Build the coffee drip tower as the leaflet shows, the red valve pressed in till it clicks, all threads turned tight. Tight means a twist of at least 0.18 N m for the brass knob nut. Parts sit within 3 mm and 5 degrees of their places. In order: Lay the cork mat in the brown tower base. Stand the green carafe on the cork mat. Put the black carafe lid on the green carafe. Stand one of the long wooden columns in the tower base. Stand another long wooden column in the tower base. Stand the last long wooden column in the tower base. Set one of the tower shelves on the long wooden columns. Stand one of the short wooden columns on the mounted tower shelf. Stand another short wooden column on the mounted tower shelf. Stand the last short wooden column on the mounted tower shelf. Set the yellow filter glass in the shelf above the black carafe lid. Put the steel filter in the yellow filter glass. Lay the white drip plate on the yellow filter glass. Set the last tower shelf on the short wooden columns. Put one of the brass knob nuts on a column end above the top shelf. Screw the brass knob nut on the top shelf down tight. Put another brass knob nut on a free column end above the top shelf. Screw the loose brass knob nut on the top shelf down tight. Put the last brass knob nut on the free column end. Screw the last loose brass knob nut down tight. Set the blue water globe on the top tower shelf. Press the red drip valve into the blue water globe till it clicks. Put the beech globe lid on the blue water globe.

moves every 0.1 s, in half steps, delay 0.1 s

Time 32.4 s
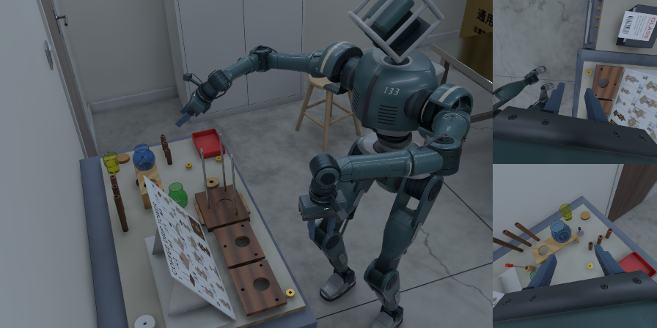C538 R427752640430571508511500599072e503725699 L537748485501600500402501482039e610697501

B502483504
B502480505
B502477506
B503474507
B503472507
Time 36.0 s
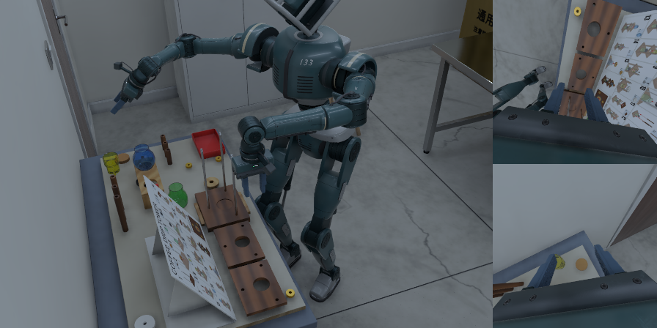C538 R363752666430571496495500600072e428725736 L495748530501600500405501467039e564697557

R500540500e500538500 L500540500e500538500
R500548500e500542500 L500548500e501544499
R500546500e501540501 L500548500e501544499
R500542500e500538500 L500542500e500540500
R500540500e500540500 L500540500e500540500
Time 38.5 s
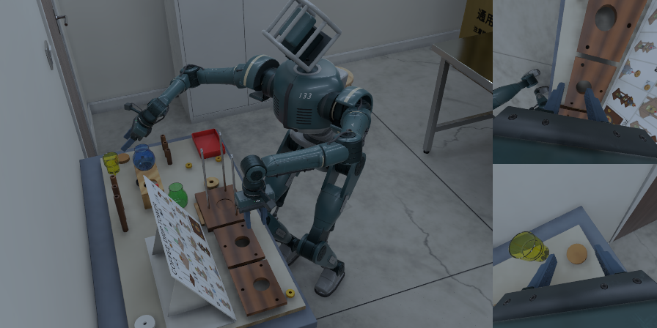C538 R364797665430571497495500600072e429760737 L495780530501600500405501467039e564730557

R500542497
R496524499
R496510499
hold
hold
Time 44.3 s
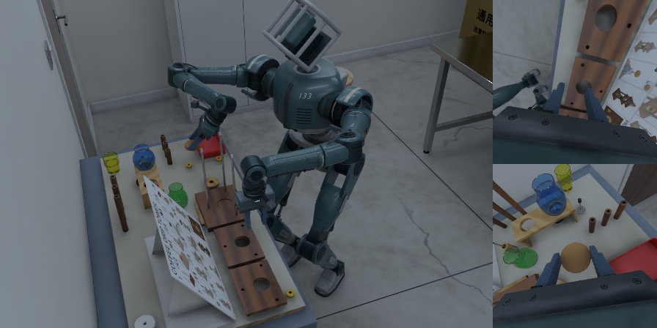C538 R437781638435576498498500600054e422738698 L495781530501600500406501467039e564730557

R592502444499490499500e541436398
R592506444501488499500e553434401
R590510442501488499500e568432405
R589512441500490500500e578432412
R586514441500490500500e588440419
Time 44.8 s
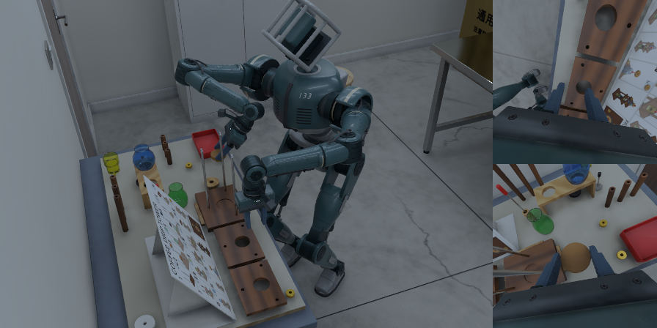C538 R459782624436576493489500599054e436720670 L494781530501600500405501467039e564730557

R583518438499490499500e591452427
R578518436499490499500e577486433
R565522435500490500500e559514440
R548526435501490499500
R522528439499492499500 L500500500
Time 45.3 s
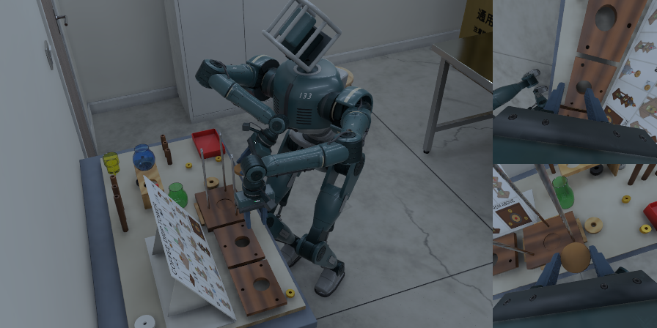C538 R482787606436576487480500598054e458713650 L495781530501600500405501467039e564730557

R499530443499494499500
R470532447500494500500
R445534450500492500500
R430536455499492499500e463532509
R421536458499492499500e461534512
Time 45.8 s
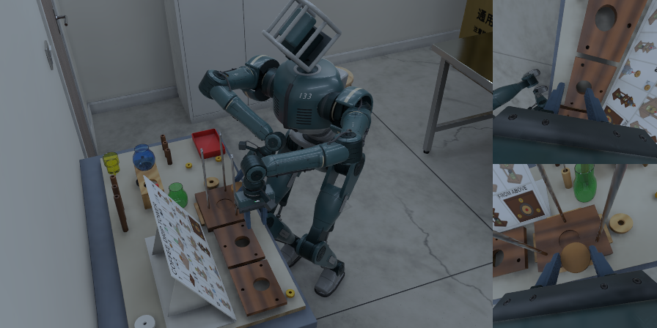C538 R476796591438576483474500596054e460720645 L495781530501600500405501467039e564730557

R433532466500492500500
R451524476
R476514488
R493504496
hold
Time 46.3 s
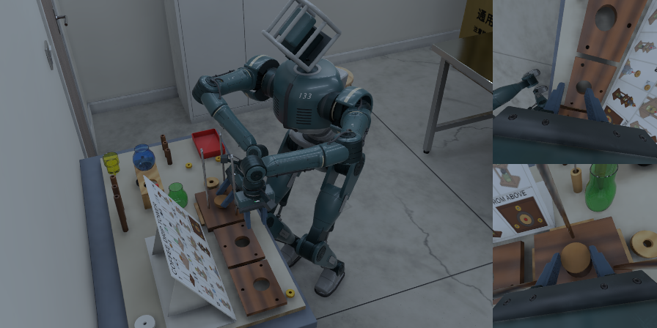C538 R463803584439576480470500595054e454727647 L495781530501600500405501467039e564730557

hold
R507504504
R513506507499500499500
R511508505
R504510501
R501510501
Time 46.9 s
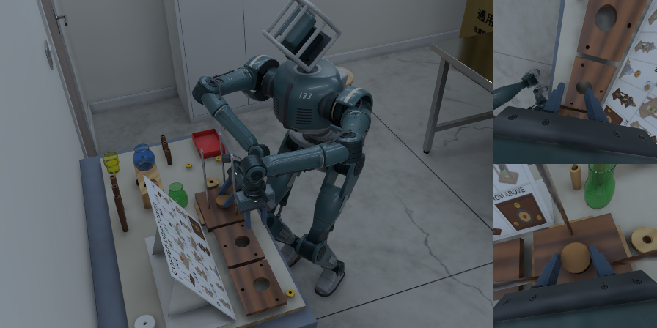C538 R465804585439577480470501595054e454727646 L495781530501600500406501467039e564730557

R500510500501500499500
R500510500
R500508500
hold
hold
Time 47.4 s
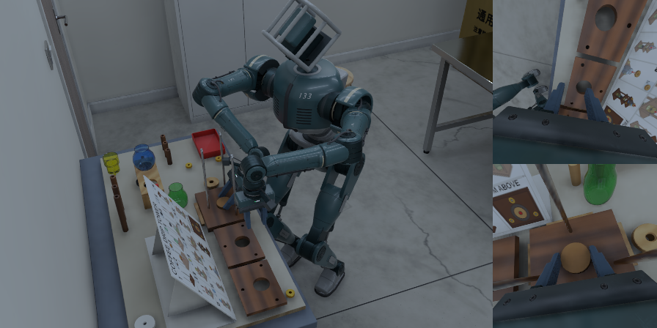C538 R465807585439577480470501595054e454729646 L495781530501600500405501467039e564730557

R500502500500500500513
hold
hold
R500500500
R503498500
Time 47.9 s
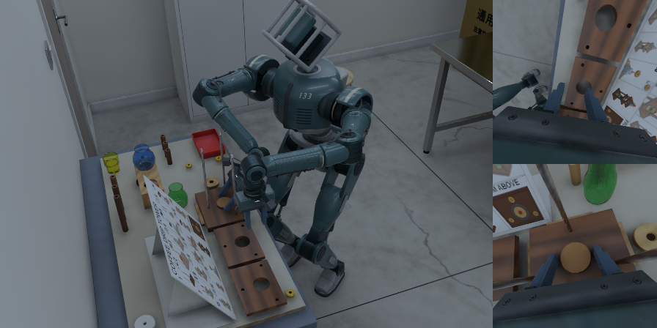C538 R465807585439577480470501595067e454729646 L495781530501600500405501467039e564730557

R511486503
R523474508500500500503
R542476520
R555484530
R552486538
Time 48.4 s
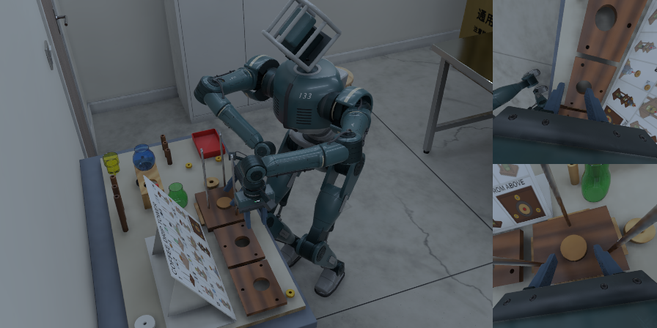C538 R472802588440577480470501595070e456726645 L495781530501600500405501467039e564730557

R542482546
R523466557500500500500
R502446568
R485436571e467446552
R474432571
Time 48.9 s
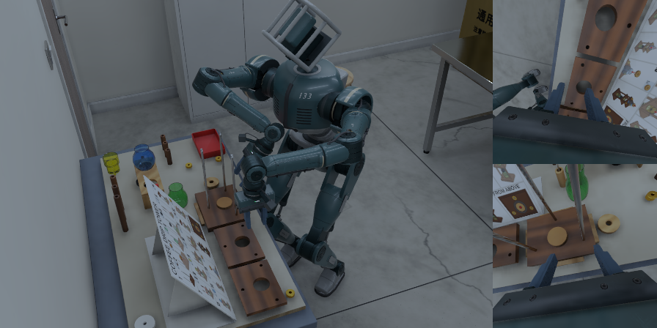C538 R478792603440577480469501595070e455720649 L495781530501600500405501467039e564730557

R466432567
R461432565
R453440555
R444452541
R437470523501496501500
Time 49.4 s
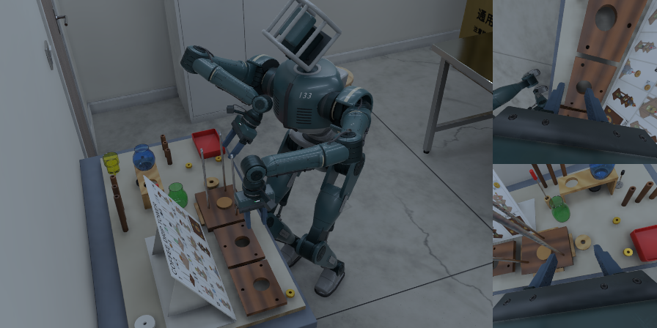C538 R468775620440577479469501595070e443708669 L495781530501600500405501467039e564730557

R434486506500492503500
R436500489499482507500
R444510475496472510500e474516545
R453518469495468511500e477520539
R458520469493466510500e478524537
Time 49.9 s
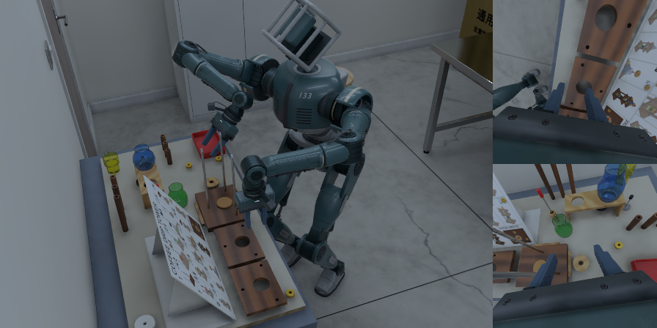C538 R451774618440573468454501589070e434710686 L495781530501600500405501467039e564730557

R461522466493466510500
R462524464493466510500
R458528463493470507500
R452532460493474507500
R444536455496484504500e487532507
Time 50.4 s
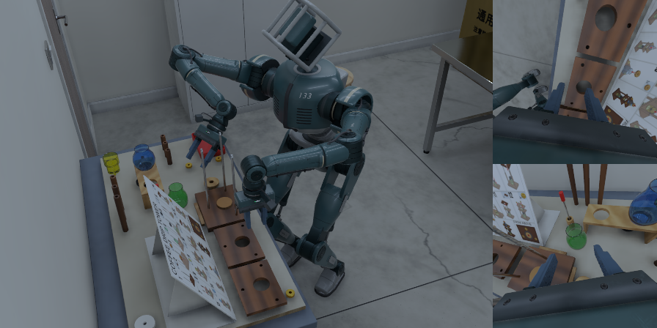C538 R441780609446566448431501572070e428718695 L495781530501600500405501467039e564730557

R439542451e493526487
R451538459e497522477
R468528473
R485514486
hold
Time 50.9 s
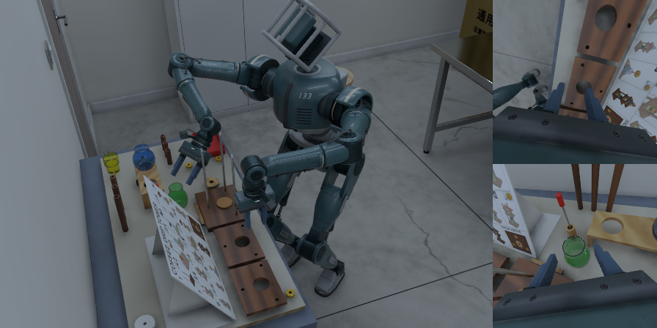C538 R427790598449565443426500567070e426725693 L495781530501600500406501467039e564730557

R501500499
hold
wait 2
R490510488
R481522476499500499500
R481524476
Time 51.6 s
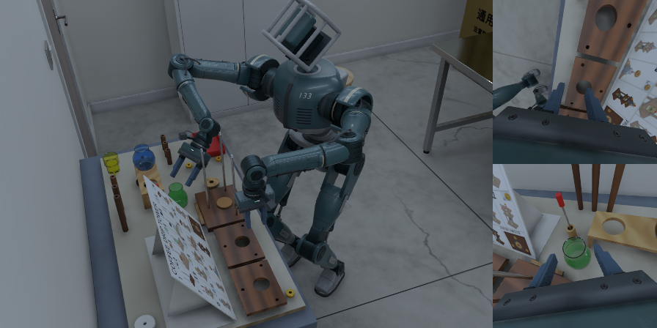C538 R426791597449564443426501567070e426727691 L495780530501600500405501467039e564730557

R484520482
R490514488
R493508493
R497504497
hold
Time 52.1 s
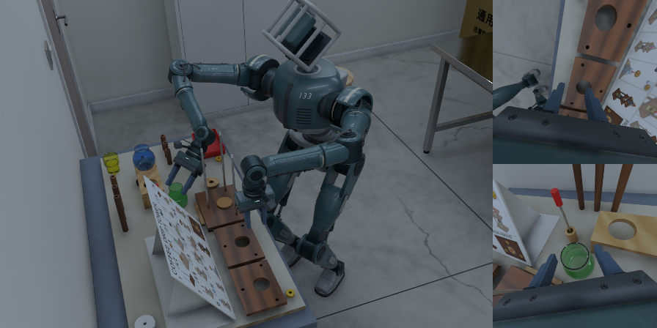C538 R423796592449564443426501567070e426730688 L495781530501600500405501467039e564730557

hold
R500498500500500500473
hold
hold
hold
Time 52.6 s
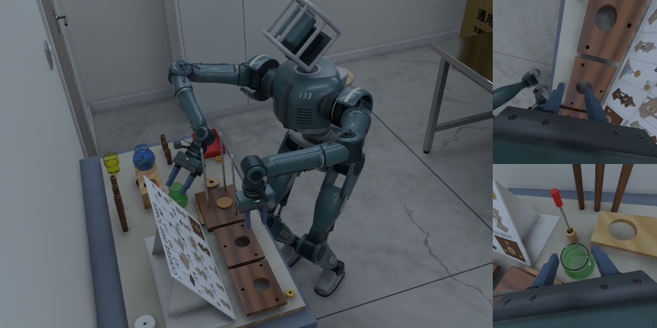C538 R423796592449564443426501567058e426730688 L495781530501600500405501467039e564730557

hold
hold
R500500500500500500493
R500500500500500500504
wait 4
R500488500
R500474500e504478504
R500466500
